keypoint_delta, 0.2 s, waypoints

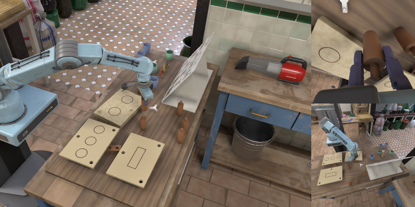R -23 919 1027, 1 100 0, 36 0 -93, 29. Base. Camera 1049, 3 68 73, 100 -4 0

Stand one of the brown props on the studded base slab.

R457494515503500495491500507
